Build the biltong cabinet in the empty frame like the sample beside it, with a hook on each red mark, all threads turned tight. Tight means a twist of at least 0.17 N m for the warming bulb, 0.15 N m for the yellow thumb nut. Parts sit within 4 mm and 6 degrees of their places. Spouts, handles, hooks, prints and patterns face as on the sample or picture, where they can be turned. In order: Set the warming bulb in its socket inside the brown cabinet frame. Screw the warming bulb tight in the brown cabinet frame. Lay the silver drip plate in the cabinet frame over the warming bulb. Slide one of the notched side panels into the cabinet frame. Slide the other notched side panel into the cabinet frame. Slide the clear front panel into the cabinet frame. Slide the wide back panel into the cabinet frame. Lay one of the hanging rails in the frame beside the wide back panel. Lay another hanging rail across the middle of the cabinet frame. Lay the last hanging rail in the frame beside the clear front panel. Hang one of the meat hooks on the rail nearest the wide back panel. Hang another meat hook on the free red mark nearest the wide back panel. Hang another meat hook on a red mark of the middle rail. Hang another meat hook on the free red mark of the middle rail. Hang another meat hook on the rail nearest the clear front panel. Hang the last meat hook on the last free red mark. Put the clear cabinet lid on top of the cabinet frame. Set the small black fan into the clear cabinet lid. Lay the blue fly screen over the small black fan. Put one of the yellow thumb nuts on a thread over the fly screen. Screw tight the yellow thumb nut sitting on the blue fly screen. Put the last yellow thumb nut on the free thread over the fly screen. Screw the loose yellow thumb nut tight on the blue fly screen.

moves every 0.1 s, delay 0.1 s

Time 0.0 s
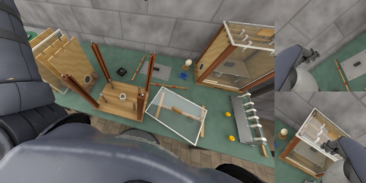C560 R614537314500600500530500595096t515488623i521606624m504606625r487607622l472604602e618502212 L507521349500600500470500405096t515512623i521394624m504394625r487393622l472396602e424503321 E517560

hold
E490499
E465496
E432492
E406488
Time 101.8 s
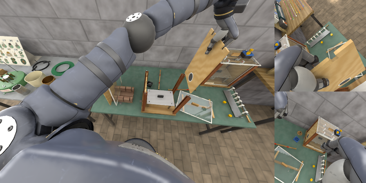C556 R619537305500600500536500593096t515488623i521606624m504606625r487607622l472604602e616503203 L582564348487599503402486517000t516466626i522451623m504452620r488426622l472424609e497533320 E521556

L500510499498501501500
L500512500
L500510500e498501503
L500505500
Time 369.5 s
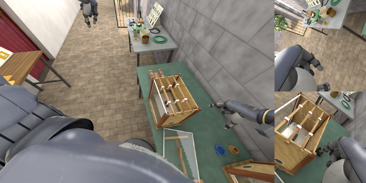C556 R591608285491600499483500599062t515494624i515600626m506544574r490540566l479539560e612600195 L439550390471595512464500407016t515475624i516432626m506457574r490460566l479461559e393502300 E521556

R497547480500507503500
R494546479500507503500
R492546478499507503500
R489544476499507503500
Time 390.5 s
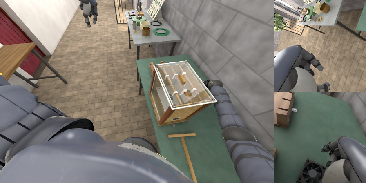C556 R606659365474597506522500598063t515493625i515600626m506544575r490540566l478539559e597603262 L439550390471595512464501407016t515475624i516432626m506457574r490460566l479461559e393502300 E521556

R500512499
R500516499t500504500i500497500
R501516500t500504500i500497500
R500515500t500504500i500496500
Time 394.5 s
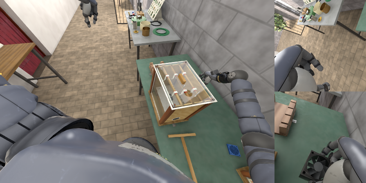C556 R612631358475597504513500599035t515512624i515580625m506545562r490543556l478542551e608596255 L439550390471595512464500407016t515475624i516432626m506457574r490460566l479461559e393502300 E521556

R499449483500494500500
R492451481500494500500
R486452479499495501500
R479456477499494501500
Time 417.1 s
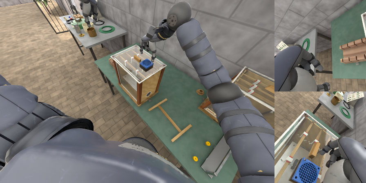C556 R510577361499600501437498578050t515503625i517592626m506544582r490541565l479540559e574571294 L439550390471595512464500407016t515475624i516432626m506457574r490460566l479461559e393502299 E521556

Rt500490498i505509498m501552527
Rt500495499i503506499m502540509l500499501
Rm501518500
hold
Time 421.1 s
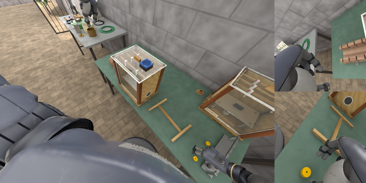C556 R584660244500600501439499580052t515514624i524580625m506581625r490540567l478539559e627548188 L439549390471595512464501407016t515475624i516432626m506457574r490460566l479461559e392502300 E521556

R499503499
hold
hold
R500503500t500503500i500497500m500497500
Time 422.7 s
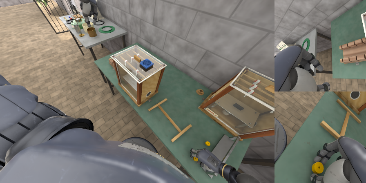C556 R584671243499600500440499580024t515526624i524564625m506567625r490540567l478539559e628557190 L439549390471595512464501407016t515475624i516432626m506457574r490460566l479461559e393502300 E521556

Rt500499500i500499500m500496500
Rt500499500m500496501
Rm500496501
Rm500495500
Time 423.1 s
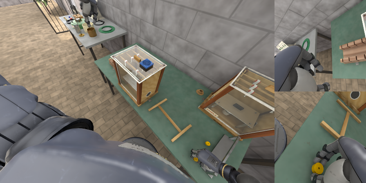C556 R584671243499600500440499580021t515526625i524562626m506562625r490540567l478539559e628557190 L439549390471595512464500407016t515475624i516432626m506457574r490460566l479461559e393502300 E521556

Rt500503499i500498499m500499499
Rt500508498i500496499m500498498r500500498
Rr500500497l501500497
hold
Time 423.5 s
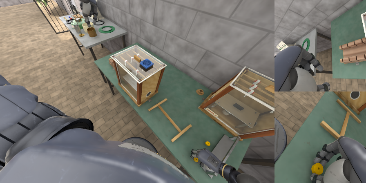C556 R584671243499600500440499580019t515527624i524561625m506560625r490540566l478539559e628557190 L439549390471595512464500407016t515475624i516432626m506457574r490460566l479461559e393502300 E521556

Rt501508499m500497499r500500497
Rt501509499i499496499m500496499r500500497l500500498
Rr500500497l500500498
Rt501508498r500500497l501501498
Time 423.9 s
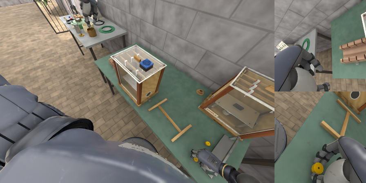C556 R584671243499600500440499580018t515528624i524561625m507560625r490540562l479539556e628557190 L439549390471595512464500407016t515475624i516432626m506457574r490460566l479461559e393502300 E521556

Rr500500497l501501498
hold
Rr500501498l500501498
hold
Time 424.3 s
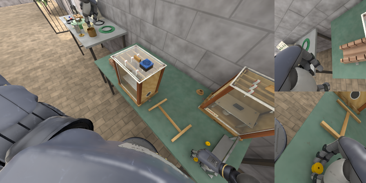C556 R584671243499600500440499580018t515528624i524561626m507560626r490540559l479540553e628557190 L439549390471595512464500407016t515475624i516432626m506457574r490460566l479461559e392502300 E521556

hold
Ri499495498r499501499l500501499
R500499503
R500497506
R500496508500500500500r500501499
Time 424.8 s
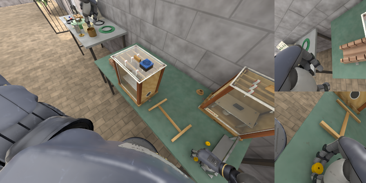C556 R584671243499600500440499580017t515528624i524560625m507560625r490541557l479542552e628557190 L439549390471595512464501407016t515475624i516432626m506457574r490460566l479461559e392502300 E521556

R501496508
R503495513
R504491522500500499500
R502489530e500507502 Le499500500
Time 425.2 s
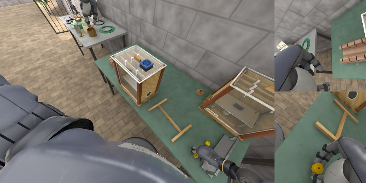C556 R585668248499600500440499580017t515528624i524560625m507560625r490542557l478542551e628557191 L439549390471595512464501407016t515475624i516432626m506457574r490460566l479461559e393502300 E521556

R497490534e499514504
R489493537500498500500e499523507
R481495541500497500500
R475496545501496500500
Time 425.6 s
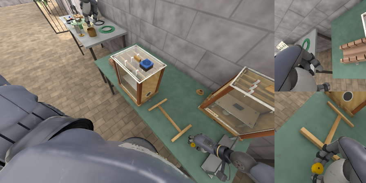C556 R582665263499600500438500579017t515528624i524560625m507560625r490542557l478542551e628563193 L439549390471595512464501407016t515475624i516432626m506457574r490460566l479461559e393502300 E521556

R470497543501496500500
R470492541501495500500
R471484539500495500500
R474474537500495500500
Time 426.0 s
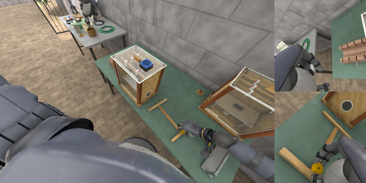C556 R570662282499600500433499574017t515528624i524560625m507560625r490542557l478542551e626580202 L439550390471595512464500407016t515475624i516432626m506457574r490460566l479461559e392502300 E521556

R477467534500494500500
R480462530501494500500
R482460527500494500500
R484457525500494500500
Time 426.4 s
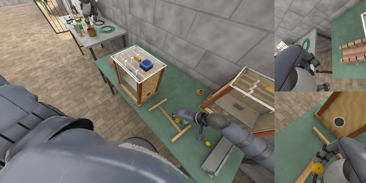C556 R560648296499600500427499568017t515528624i524560625m507560625r490542557l478542551e624587215 L439550390471595512464500407016t515475624i516432626m506457574r490460566l479461559e393502299 E521556

R485455524500493500500
R486455522500493500500
R487454522500494500500
R487455522500494501500
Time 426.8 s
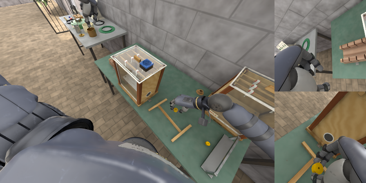C556 R554629306500600500421500561017t515528624i524560625m507560625r490542557l478542551e623587229 L439550390471595512464501407016t515475624i516432626m506457574r490460566l479461559e393502300 E521556

R486455523500493501500
R484456525500493500500
R483458527500494500500
R482460528500494500500
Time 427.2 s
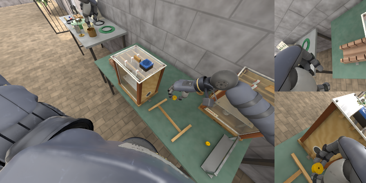C556 R547609316499600500415499553017t515528624i524560625m507560625r490542557l478542551e620584246 L439550390471595512464501407016t515475624i516432626m506457574r490460566l479461559e392502300 E521556

R481461530500494500500
R479464532500494500500e479479544
R477467534500495500500
R476471536500495500500
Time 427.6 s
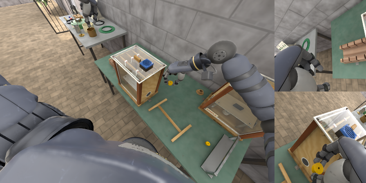C556 R539593330499600499411499545017t515528624i524560625m507560625r490542557l478542551e612577266 L439550390471595512464501407016t515475624i516432626m506457574r490460566l479461559e393502300 E521556

R474475537501495500500t502510498m499495498r500501499
R473479538501496500500t502511497i499494498
R473482539501497500500t502512497
R476487536500497500500t501512497e467478526
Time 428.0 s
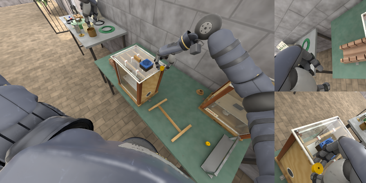C556 R528583346499600499408499539017t516528624i524560625m506559625r490543556l478542551e599568282 L439550390471595512464501407016t515475624i516432626m506457574r490460566l479461559e393502299 E521556

R479492530e472479520
R485497522501499500500
R491503514
R496506507t500509498
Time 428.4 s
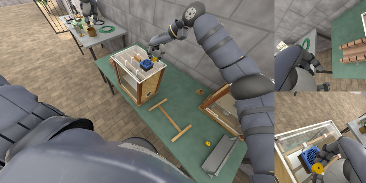C556 R520580358499600499407500536017t516528624i524560625m506559625r490543556l478542551e586560292 L439550390471595512464500407016t515475624i516432626m506457574r490460566l479461559e393502299 E521556

R499504502t500508499i499495499m500497499
Rt500508498
Ri499496499
hold
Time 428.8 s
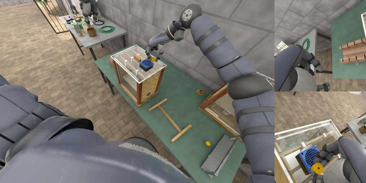C556 R519581359499600500407499536017t516528625i524560625m506560626r490543556l478542551e584560293 L439549390471595512464501407016t515475624i516432626m506457574r490460566l479461559e393502299 E521556

R500501500
R499502501498500500500
R499502501
R499502500
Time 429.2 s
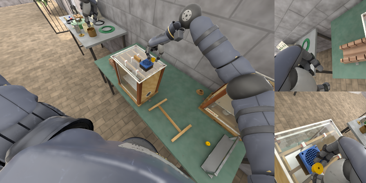C556 R519582359499600498407500536017t516528624i524561625m506560626r490543556l478542551e584561293 L439549390471595512464500407016t515475624i516432626m506457574r490460566l479461559e393502300 E521556

R500503499499500500500
R500503499
R500503500
R500503500
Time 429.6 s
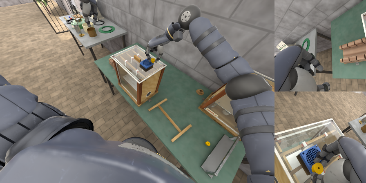C556 R519583359499600497407500536017t516528624i524561625m506560626r490543556l478542551e583561293 L439549390471595512464500407016t515475624i516432626m506457574r490460566l479461559e393502300 E521556

R500504500
R500503500t499508498i499495498
R500502500
Rt499509498
hold
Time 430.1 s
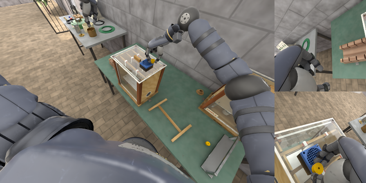C556 R518584359499600497407500536017t515528624i524560625m506559625r490543556l478542551e583562293 L439549390471595512464501407016t515475624i516432626m506457574r490460566l479461559e393502300 E521556

Rt500510498i499495499
Rt500511497i499494498m500496498
Rt500506499i500497499m500498499
Rt500499500i500500499m500500501
Rt500498500i500502500m500502500
Rt500497500i500503500m500503500
Rt500497500i500503501m500504500
Ri500504500m500504500r500500501
Rt500501500m500505500r500500503l500498504
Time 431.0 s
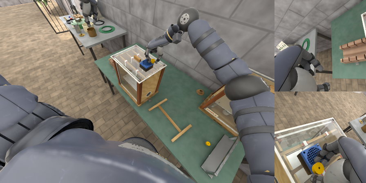C556 R518585359499600497407500536023t515525624i524563625m506563625r490543556l478542551e583562293 L439549390471595512464500407016t515475624i516432626m506457574r490460566l479461559e393502299 E521556

Rt500502500r500499503l500499503
Ri500502500r500498506l501497504
Rr500499504l500499504
Rt500501500r500500504l500499504
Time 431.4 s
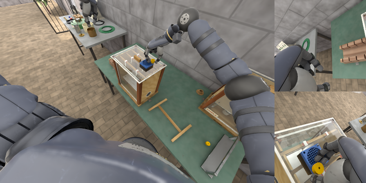C556 R518585359499600497407500536026t515525624i524566625m506567625r490542560l478540555e583562293 L439549390471595512464500407016t515475624i516432626m506457574r490460566l479461559e393502300 E521556

Rr500500502
Rr500500502l501500502
R497500493501500500500
R492501483503500499500r500499501
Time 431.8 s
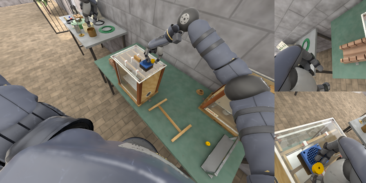C556 R518585359499600497407500536026t515526625i524567625m506567625r490541564l478539559e583562293 L439549390471595512464500407016t515475624i516432626m506457574r490460566l479461559e393502300 E521556

R497501481503500499500r500499501
R513500490
R522500505
R520500522
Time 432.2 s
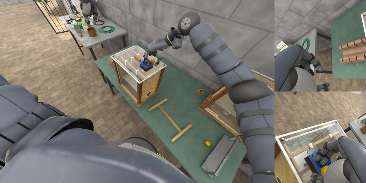C556 R519585354500600500407500536026t515526625i524567625m506568626r490540565l479539559e589564290 L439549390471595512464501407016t515475624i516432626m506457574r490460566l479461559e393502300 E521556

R511501531m500493498
R497502529m499488497
R485502515i498493499m500496499
R476500494
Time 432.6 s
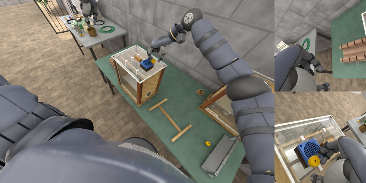C556 R522585363500600500407500536027t515526624i524570625m506567625r490540565l479539559e583562293 L439550390471595512464501407016t515475624i516432626m506457574r490460566l479461559e393502300 E521556

R480499478i500499500m500501500e507502497
R492499469e519506491
R505499472t509505500
R517499485t508509499 L499499498
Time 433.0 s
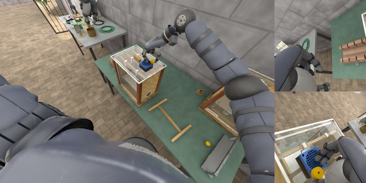C556 R516585357500600500407500536032t509520625i524567625m506566625r490540565l479539559e584563292 L439550390471595512464500407016t515475624i516432626m506457574r490460566l479461559e392502299 E521556

R523500504t502503499r500500501
R520501522t499500500
R511501531 L501501502
R497502529m499490498
